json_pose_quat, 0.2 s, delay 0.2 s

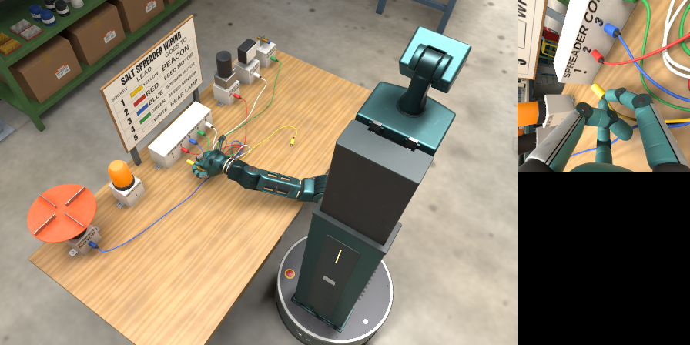R -141 604 51, -8 80 -59, 0 -59 -81, 17, tips 0 29 104, 9 5 151, -9 5 151. Base. Camera -764 -92 1320, 47 31 -83, 56 -83 0
{"arm": {"position": [-0.141, 0.604, 0.051], "rotation": [0.451, -0.891, -0.020, 0.037], "gripper": 0.017, "thumb": [0.000, 0.029, 0.104], "index": [0.009, 0.005, 0.151], "middle": [-0.009, 0.005, 0.151]}, "base": [0.000, 0.000, 0.000]}

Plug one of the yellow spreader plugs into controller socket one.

{"arm": {"position": [-0.157, 0.629, 0.046], "rotation": [0.391, -0.920, 0.014, -0.005], "gripper": 0.002, "index": [0.000, 0.001, 0.146], "middle": [0.000, 0.000, 0.146]}}
